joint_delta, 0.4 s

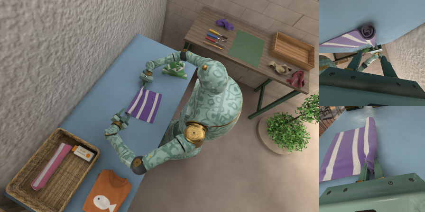R joints 64 42 -79 76 -62 59 -110, 523 -113 21, -1 87 -50, 100 3 5, 14. L joints 83 52 -98 80 -39 64 29, 527 169 104, -1 -91 -41, 85 -22 48, 54. Torso joints 276. Base. Camera 268 528 1148, 5 -44 -90, -93 -35 12

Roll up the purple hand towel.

R500500500501499499501493 L451502577500440516090506 B500500500
